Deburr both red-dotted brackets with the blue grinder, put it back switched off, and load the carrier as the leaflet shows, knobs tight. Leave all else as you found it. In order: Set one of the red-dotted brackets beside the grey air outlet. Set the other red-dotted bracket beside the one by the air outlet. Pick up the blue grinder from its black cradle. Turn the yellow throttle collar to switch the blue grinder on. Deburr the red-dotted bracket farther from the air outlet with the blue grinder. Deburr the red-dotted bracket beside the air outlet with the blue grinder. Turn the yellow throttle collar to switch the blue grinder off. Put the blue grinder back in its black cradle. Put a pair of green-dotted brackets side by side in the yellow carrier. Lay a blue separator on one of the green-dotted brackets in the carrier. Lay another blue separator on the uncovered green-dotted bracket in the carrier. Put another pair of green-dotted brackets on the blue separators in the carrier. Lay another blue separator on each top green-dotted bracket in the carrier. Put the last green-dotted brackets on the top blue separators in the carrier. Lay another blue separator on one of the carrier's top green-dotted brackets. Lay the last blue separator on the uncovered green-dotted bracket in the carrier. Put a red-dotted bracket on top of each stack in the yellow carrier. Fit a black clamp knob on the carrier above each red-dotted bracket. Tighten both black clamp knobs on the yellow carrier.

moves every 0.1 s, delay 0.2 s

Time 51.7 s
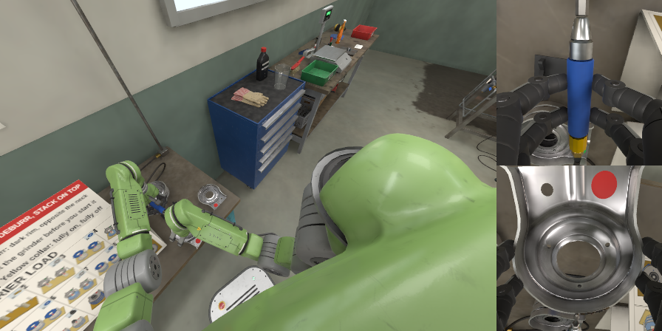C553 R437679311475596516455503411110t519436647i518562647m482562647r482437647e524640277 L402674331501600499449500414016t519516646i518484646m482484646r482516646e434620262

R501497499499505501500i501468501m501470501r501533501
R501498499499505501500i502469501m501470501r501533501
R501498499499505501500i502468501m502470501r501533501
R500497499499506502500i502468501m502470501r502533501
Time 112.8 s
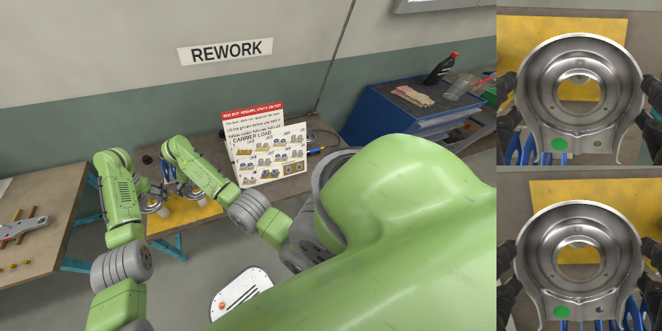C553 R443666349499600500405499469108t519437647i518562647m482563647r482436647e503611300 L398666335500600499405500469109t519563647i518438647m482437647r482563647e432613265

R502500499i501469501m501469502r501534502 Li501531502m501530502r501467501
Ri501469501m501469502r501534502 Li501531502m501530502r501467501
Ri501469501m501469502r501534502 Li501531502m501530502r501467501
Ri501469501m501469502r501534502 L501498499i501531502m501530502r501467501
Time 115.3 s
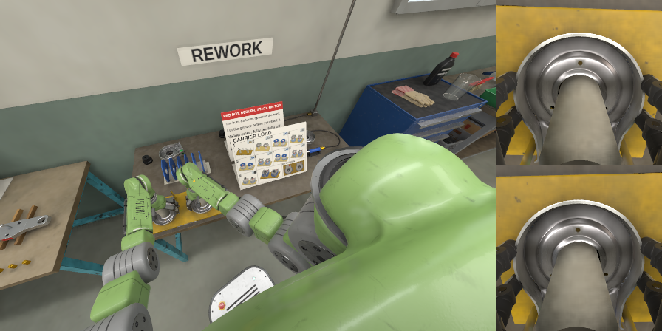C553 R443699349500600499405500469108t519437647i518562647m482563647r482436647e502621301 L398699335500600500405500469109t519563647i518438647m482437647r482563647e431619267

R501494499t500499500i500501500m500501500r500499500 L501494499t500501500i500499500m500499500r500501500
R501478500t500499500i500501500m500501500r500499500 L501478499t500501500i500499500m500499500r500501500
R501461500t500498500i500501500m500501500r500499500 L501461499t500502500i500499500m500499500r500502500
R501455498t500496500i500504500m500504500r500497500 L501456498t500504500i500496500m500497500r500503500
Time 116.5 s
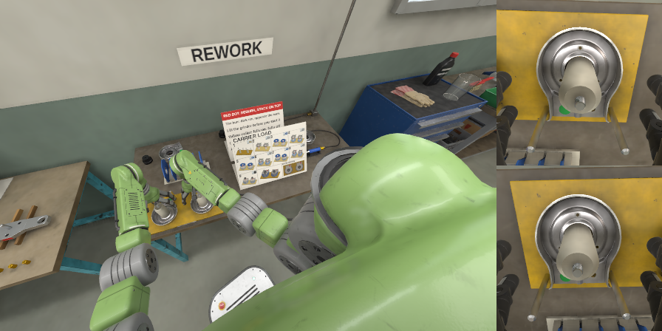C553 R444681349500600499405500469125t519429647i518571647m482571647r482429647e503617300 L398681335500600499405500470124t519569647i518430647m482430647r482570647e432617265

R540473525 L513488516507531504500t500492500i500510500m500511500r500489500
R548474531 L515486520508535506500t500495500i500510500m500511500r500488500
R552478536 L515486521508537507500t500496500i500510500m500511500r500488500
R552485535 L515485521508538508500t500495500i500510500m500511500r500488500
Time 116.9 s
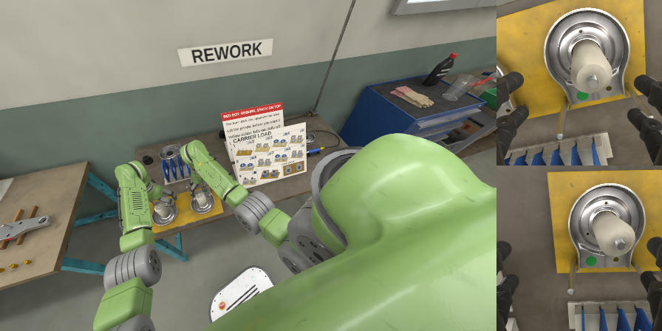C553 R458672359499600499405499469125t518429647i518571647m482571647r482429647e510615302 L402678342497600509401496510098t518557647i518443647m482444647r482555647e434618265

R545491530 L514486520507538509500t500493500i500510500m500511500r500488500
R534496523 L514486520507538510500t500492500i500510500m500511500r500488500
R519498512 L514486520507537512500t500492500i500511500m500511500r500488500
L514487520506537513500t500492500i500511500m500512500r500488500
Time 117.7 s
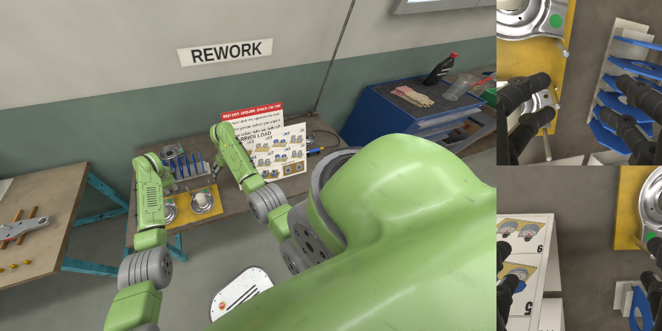C553 R478668373500600499405499469125t518429647i518571647m482571647r482429647e516613307 L414668361489593535468463588053t518538647i518469647m482472647r482525647e441619265

L514503520505535519500t500487499i500507499m500506499r500494499
L514504520504534520500t500487500i500506500m500504500r500496500
L514504520504533521500t500499500i500503500m500502500r500498500
L514505520504533522500t500496498i500512497m500511497r500490497
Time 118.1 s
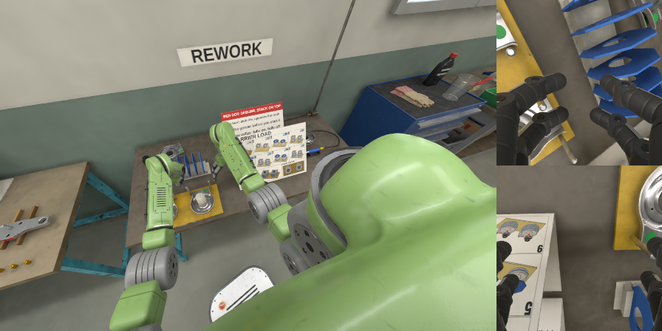C553 R478668373500600499405499469125t518429647i518571647m482571647r482429647e516613307 L420668370485587547525458587025t518522647i518481647m482482646r482517646e445620265

L514506520503532524500t500496500i500502500m500501500r500499500
L514506520503531525500t500495499i500505498m500505498r500496499
L514505520503530525500t500490497i500513495m500512495r500488496
Re500492501 L513507520502528525500t500501501i500498501m500498501r500502501e503502503
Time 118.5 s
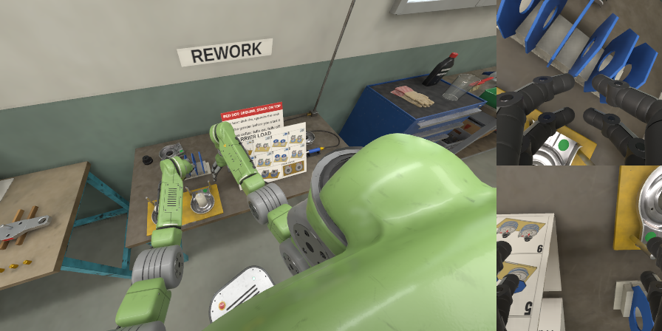C553 R478668373500600499405499469125t518429647i518571647m482571647r482429647e516613307 L425670379481580556569469566015t518518646i518487646m482487646r482513645e447620266

L510509519502523521500t500501502i500493503m500493503r500506503
L506510516501516516500i500490503m500491503r500508503
L502507509501508509500r500504501
hold
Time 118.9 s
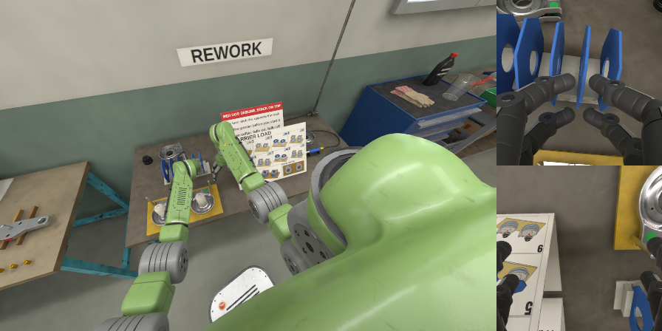C553 R478668373500600499405499469125t518429647i518571647m482571647r482429647e516611307 L429673388479572566594495535013t518516647i518487646m482487646r482513646e449620269

hold
R500499498
hold
hold
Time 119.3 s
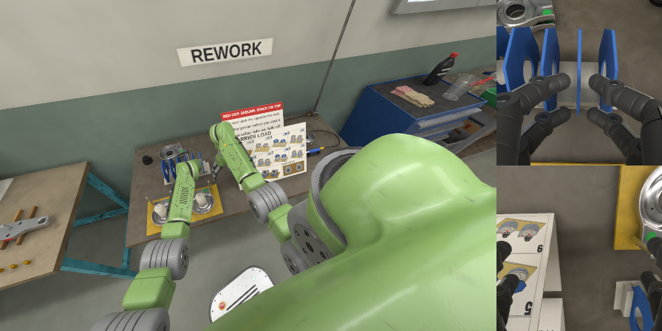C553 R478668373500600499405499469125t518429647i518571647m482571647r482429647e516611306 L430675390478571567595500531016t518516647i518484647m482484647r482516647e450619271

R500499498 L499498498
hold
hold
Rm500501500 L499500499t500499500m500501500r500499500
Rt500506500i500494500m500495500r500506500 L497508505t500494500i500505500m500505500r500495500
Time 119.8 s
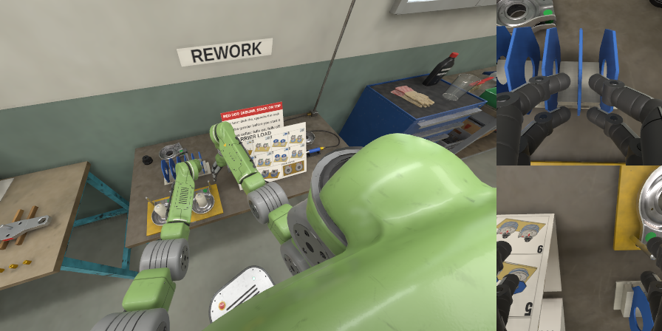C553 R478668373500600499405499469125t518429647i518571647m482571647r482429647e516611306 L430674389478571567595500531016t518516647i518484647m482484647r482516647e450620271

Rt500512500i500489500m500489500r500512500 L496515511
Rt500511500i500489500r500511500 L497515511t500494500i500505500m500505500r500494500
Rt500508499i500489499m500490499r500511499 L498510507t500494500i500505500m500505500r500494500
Rt500504500i500489500m500490500r500511500 Lt500494500i500505500m500505500r500494500
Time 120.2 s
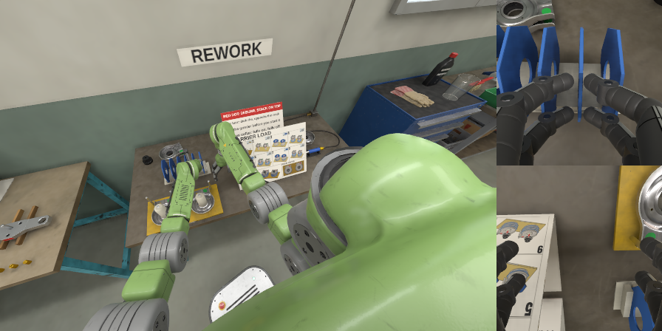C553 R478668373500600499405499469104t518440647i518561647m482561647r482440647e516611306 L428679394478571567595500531006t518510647i518488647m482489647r482511647e449616277

Rt500504500i500489500m500489500r500512500 L499500498t500499500i500505500m500505500r500495500
Rt500506500i500488500m500489500r500512500 Lt500493496i500510495m500510495r500491495
Rt500508500i500488500m500489500r500512500 Lt500487493i500519490m500519490r500482490
Rt500508500i500488500m500489500r500512500 Lt500481489i500525485m500526484r500474484
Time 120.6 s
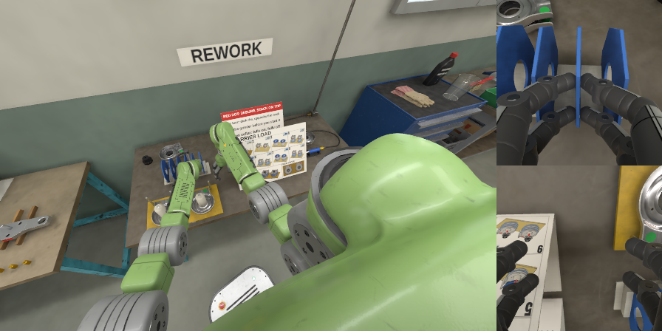C553 R478668373500600499405499469084t518447647i518547647m482548647r482454647e516611306 L428681394478571567595500531000t518507647i518491647m482491647r482507647e449615278

Rt500508500i500488500m500488500r500512500 Lm500524486r500475485
Rt500509500i500488500m500488500r500512500
Rt500509500i500488500m500488500r500512500 Lr500476486
Rt500511500i500488500m500487500r500512500 Lt500483491
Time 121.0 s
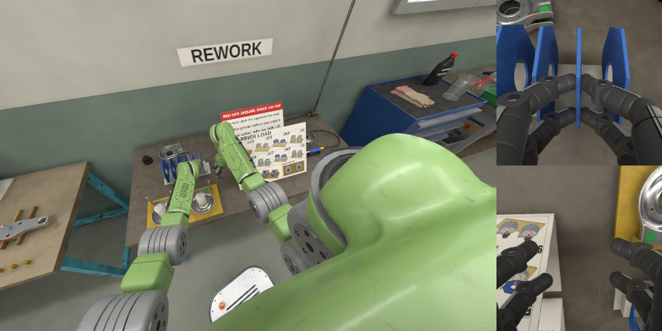C553 R478668373500600499405499469062t518456647i518534647m482536647r482466647e516611306 L428681394478571567595500531000t518506646i518492646m482492646r482506646e449614278

Rt500512500i500488500m500487500r500512500
Rt500512500i500495500m500489500r500505500
Rt500513500i500494500r500505500
Ri500499500m500498500r500501500
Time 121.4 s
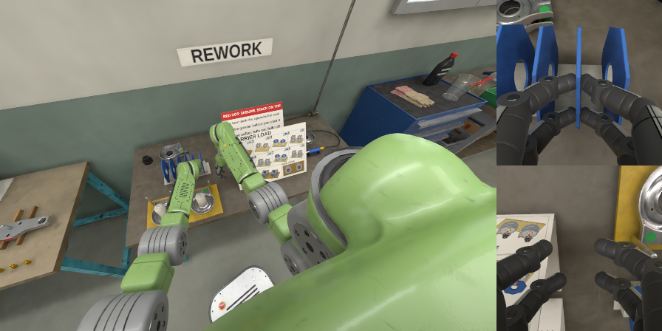C553 R478668373500600499405499469031t518472647i518519647m482520647r482481647e516611306 L428681394478571567595500531000t518506646i518492646m482492646r482506646e449614278

Rt500504499i500491498m500492498r500509498
Rt500508496i500484494m500485494r500516494
Rt500502500i500499500m500499500r500501500 L500492498
Rt500506499i500496498m500496498r500504498 L500476498
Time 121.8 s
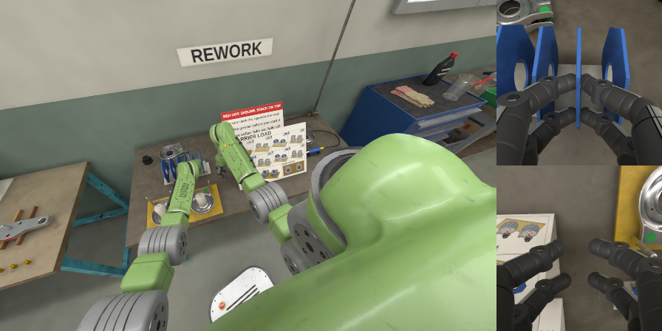C553 R478668373500600499405499469012t518482645i518511645m482510645r482490645e516611306 L428681394478571567595500531000t518506646i518492646m482492646r482506646e449614278

Rt500499502i500508503m500508503r500492503 L500458499
L500444498
Rt500498501m500506502 L500435498
L500432499
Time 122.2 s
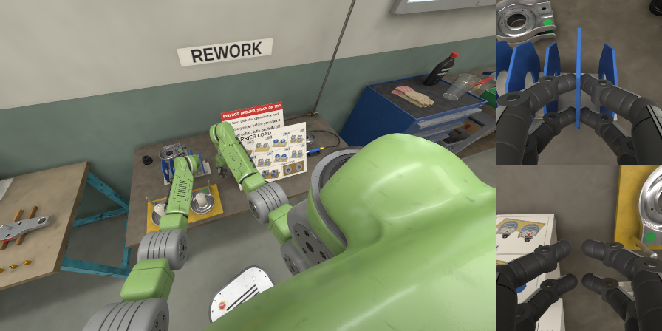C553 R478668373500600499405499469011t518485646i518512645m482512646r482488645e516611306 L428669394478571567595500531000t518506646i518492646m482492646r482506646e449615276

L499436499
L499446500
L499462499
L500479499
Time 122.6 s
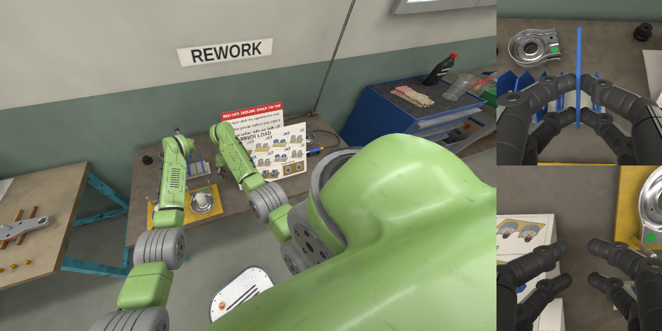C553 R478668373500600499405499469015t518484646i518515647m482516647r482485647e516611306 L428643394478571567595500531000t518506646i518492646m482492646r482506646e449611275

hold
hold
hold
B500503500
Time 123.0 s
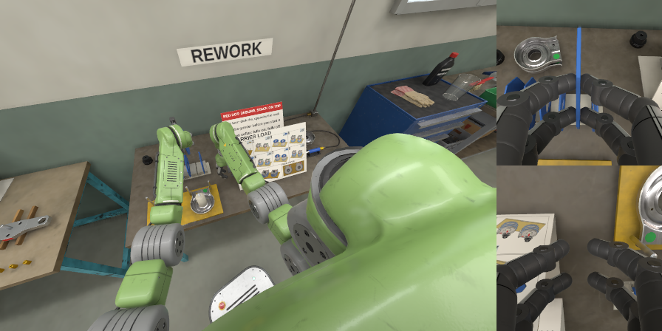C553 R478668373500600499405499469015t518484646i518515647m482516647r482485647e516611306 L428636394478571567595500531000t518506646i518492646m482492646r482506646e449608277

B498513501
B496528501
B494541501
B494547502
B494544502
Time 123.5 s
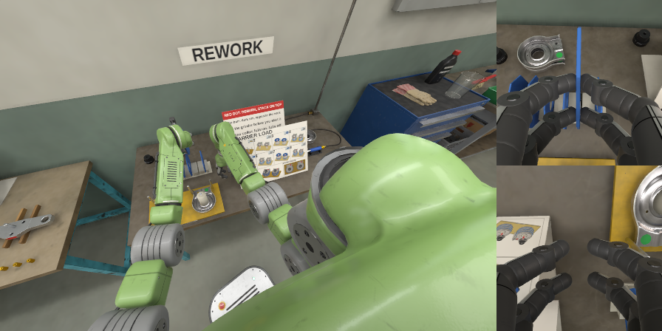C553 R476668371499600498405499469015t518484646i518515647m482516647r482484647e511611301 L427636393478571566595501531000t518506646i518492646m482492646r482506646e444608272

B496534502
B498518501
hold
R509503507
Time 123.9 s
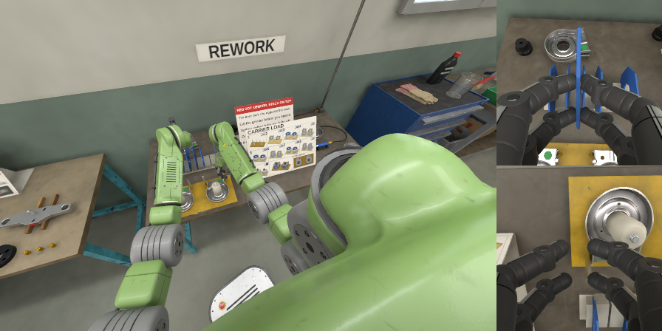C552 R479667374501600500405501469016t518484646i518516647m482516647r482484647e519611310 L429635396479571568595499531000t518506646i518492646m482492646r482506646e452608280

hold
hold
hold
hold
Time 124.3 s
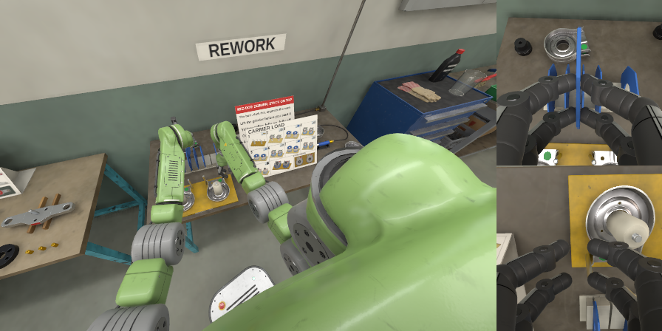C553 R477668372499600498405499469016t518484646i518516647m482516647r482484647e514611304 L428636394478571567595501531000t518506646i518492646m482492646r482506646e447608275

hold
hold
hold
hold
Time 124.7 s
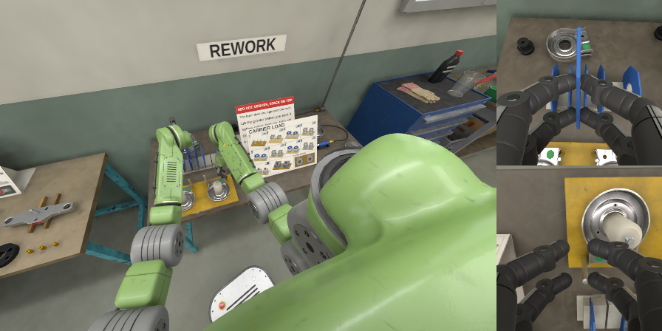C552 R478667373500600499405500469016t518484646i518516647m482516647r482484647e517611308 L428635395478571567595500531000t518506646i518492646m482492646r482506646e450608278

R497500502503490501500 L501506488501504509500
R491499504506479501500 L499514474502508517500
R486499505508470501500 L499523462501511524500
R485500507509465500500 L500524458501512529500
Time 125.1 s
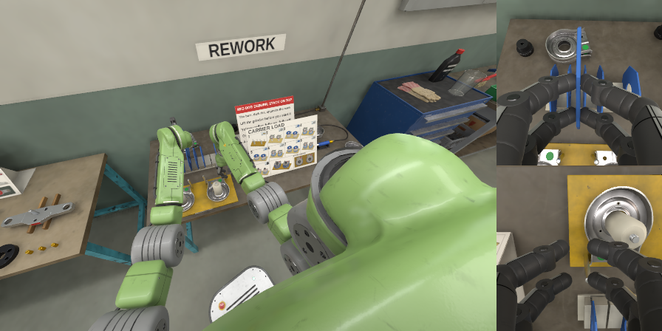C553 R477668373499600500407499464016t518484646i518516647m482516647r482484647e516611305 L428636393476570568596504529000t518506646i518492646m482492646r482506646e449610274

R485501509511463499500 L500529456500512533500
R485501511511462499500 L501530456500511535500
R485502511512462498500 L501530456499510536500
R485502511512462496500 L501530457497509535500
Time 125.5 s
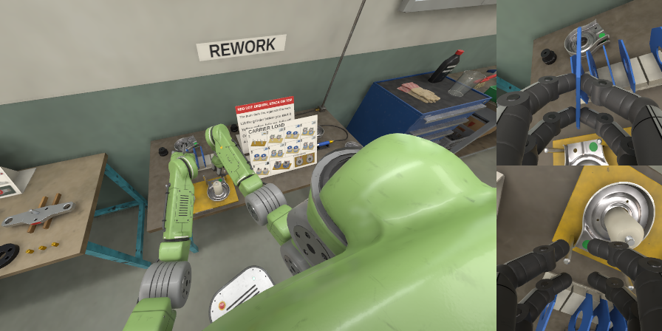C553 R471668379496599513439508421016t518484646i518516647m482516647r482484647e515612306 L428648376461555574588547511000t518506646i518492646m482492646r482506646e454628250

R485502510513463494500 L500527460497507532500
R484501510513463493500 L500524463497505529500
R484501510513464492500e497499497 L500522467497504527500
R485501511514464491500 L500521470497503525500
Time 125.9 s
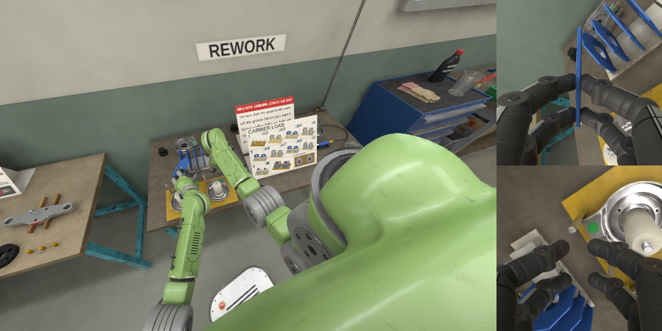C553 R464669384492596526490526404016t518484646i518516647m482516647r482484647e513613304 L427659358449536578557582500000t518506646i518492646m482492646r482506646e455636231

R485502511514464490500 L501519472497502523500
R485502510515465489500 L501519473497501522500
R485501510515466488500 L500520476497500519500
R485501510515466487500 L500519480498500515500
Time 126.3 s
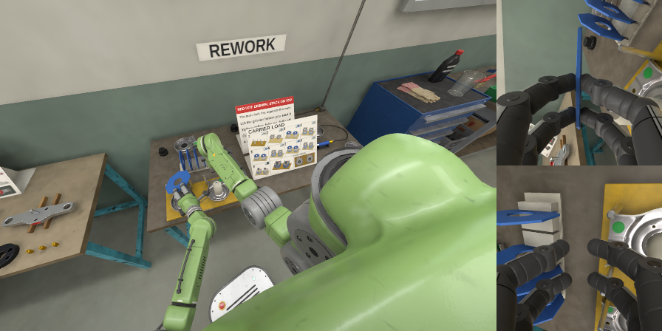C553 R458670389489592537537539416016t518484646i518516647m482516647r482484647e512613304 L427666348443523579529595494000t518506646i518492646m482492646r482506646e455639223

R484501511516466485500 L500512488499500509500
R485502511516467484500 L500505495500500504500
R485502510516469483500
R485502510517469482500
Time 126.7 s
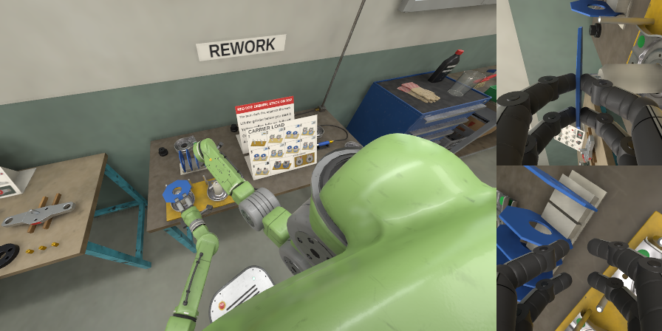C553 R451671394484585550579541454016t518484646i518516647m482516647r482484647e510614303 L427673340439512579508599490000t518506646i518492646m482492646r482506646e455640218

R485502511517470481500
R486503511516472481500
R487505512514477483500 Li500525485m500524486r500477487
R490508511511483487500
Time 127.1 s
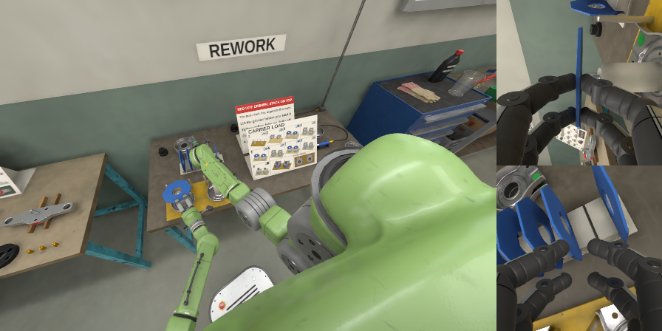C553 R444672400481576562598518508016t518484646i518516647m482516647r482484647e507615304 L427673340439512579507599490000t518506646i518492646m482492646r482506646e455640218

R494506507506491493500
R499502502503497498500
hold
hold
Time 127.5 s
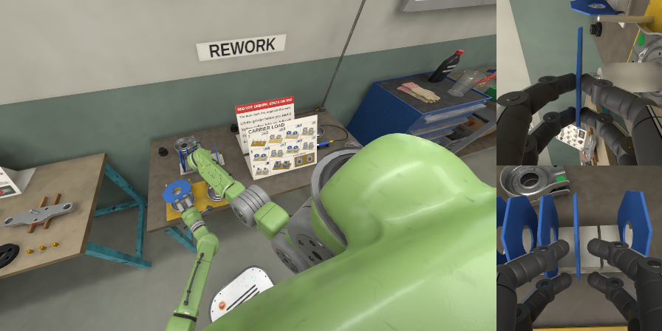C553 R440674404479571567596500530016t518484646i518516647m482516647r482484647e505615306 L427674340439512579507599490000t518506646i518492646m482493646r482506646e455640218

hold
hold
R497508505t500505500i500495500m500495500r500505500 L499509500499500500500
R495516511 L497519500499500499500
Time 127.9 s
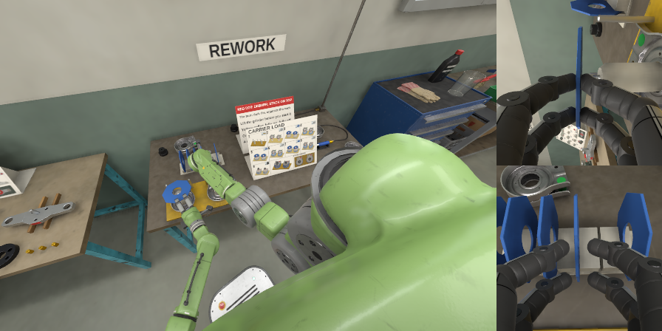C553 R440674404479571568596500530016t518484646i518516647m482516647r482484647e505615306 L427673340439512579507599491000t518506646i518492646m482493646r482506646e455640219

R495515511t500505500i500495500m500494500r500505500 L498525500
R497509507t500505500i500495500m500494500r500505500 L499526499
R499504502500499500500t500505500i500495500m500494500r500505500 L501525499
Rt500505500i500495500m500494500r500505500 L501525498
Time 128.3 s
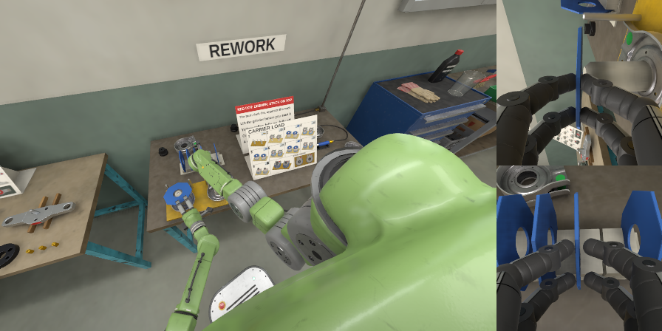C553 R439679408479571568596500529006t518489646i518511647m482511647r482489647e502615310 L426680340439513578508599490000t518506646i518492646m482493646r482506646e455641221

Rt500503498i500494497m500493497r500506497 L501524498
R501499499t500510495i500484492m500484491r500516492 L500521499
Rt500516491i500476486m500475485r500524486 L500513500
Rt500517491i500475486m500475485r500525485
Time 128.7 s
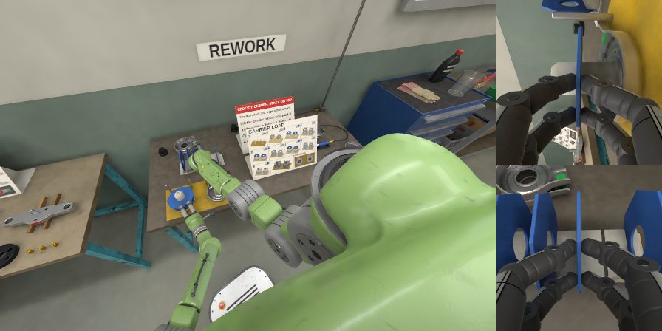C553 R438681409479571567595500530000t518492647i518508647m482507647r482492647e501615311 L426692340439513579508599490000t518506646i518492646m482493646r482506646e456642228

Ri500476486
hold
hold
hold
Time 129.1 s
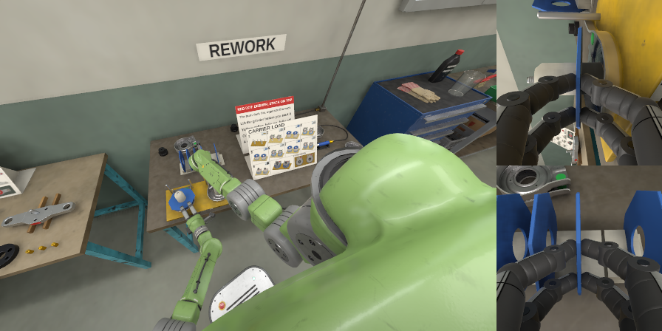C553 R438681409479571567595500530000t518493646i518507646m482507646r482493646e501615311 L426695340439513579508599490000t518506646i518492646m482493646r482506646e456642228

R501482499 Lt500491496i500513494m500513494r500488495
R501467497501499499500 Lt500501500i500501500m500501500r500499500
R506464488506494495500 L501499498i500499500m500499500r500501500
R511473477510489491500 L503499496t500501500i500499500m500499500r500501500
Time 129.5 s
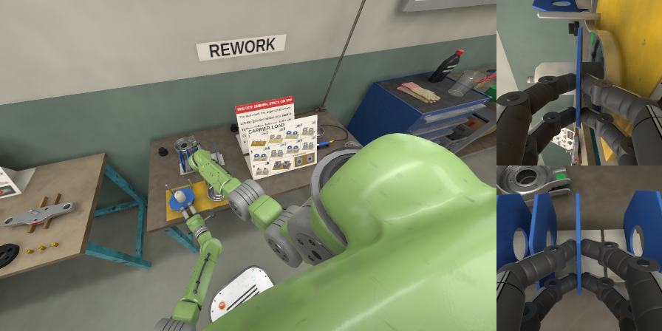C553 R438679409479571567595500530000t518493646i518507646m482507646r482493646e502614310 L426694340439513579508599489000t518506646i518492646m482492646r482507646e456642228

R516482469514486487500e525508466 L505501493t500501499i500498499m500499499r500502499e500501500
R518488466517484484500 L508501488t500502499i500498499m500498499r500502499e500501492
R520493462519483481500 L513493481t500508500i500494500m500494500r500507500
R520494460521483479500 L515482475t500507500
